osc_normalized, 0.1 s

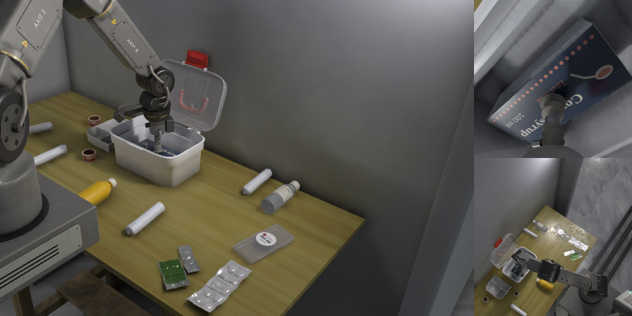R 544 105 791, 1 0 -100, 48 88 1, 40. Base. Camera -257 -699 1443, 71 49 -51, 59 -80 6

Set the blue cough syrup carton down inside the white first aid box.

[0.009, -0.001, 0.067, 0.010, -0.067, -0.014, -1.00, 0.000, 0.000, 0.000]
